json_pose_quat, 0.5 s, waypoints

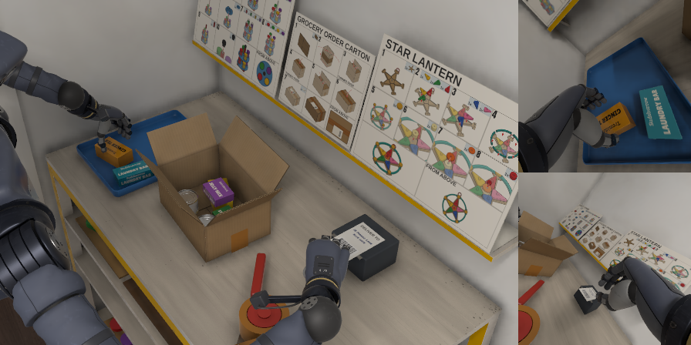R 563 -326 1062, 39 51 -77, 47 61 64, 11, tips 15 34 124, 21 60 126, 4 60 125, -13 60 122, -28 62 110. L 414 474 892, 0 0 -100, -93 -38 0, 68, tips 15 -5 124, 21 -88 126, 4 -89 126, -13 -89 122, -28 -91 109. Base. Camera 29 -1054 1993, 38 68 -62, 88 -48 0
{"right": {"position": [0.563, -0.326, 1.062], "rotation": [0.111, 0.304, 0.889, 0.323], "gripper": 0.011, "thumb": [0.015, 0.034, 0.124], "index": [0.021, 0.060, 0.126], "middle": [0.004, 0.060, 0.125], "ring": [-0.013, 0.060, 0.122], "little": [-0.028, 0.062, 0.110]}, "left": {"position": [0.414, 0.474, 0.892], "rotation": [0.001, -0.830, 0.558, -0.002], "gripper": 0.068, "thumb": [0.015, -0.005, 0.124], "index": [0.021, -0.088, 0.126], "middle": [0.004, -0.089, 0.126], "ring": [-0.013, -0.089, 0.122], "little": [-0.028, -0.091, 0.109]}, "base": [0.000, 0.000, 0.000]}

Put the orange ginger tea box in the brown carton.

{"right": {"position": [0.563, -0.325, 1.062], "thumb": [0.016, 0.034, 0.124]}, "left": {"position": [0.414, 0.474, 0.855], "rotation": [0.000, -0.829, 0.559, 0.002]}}
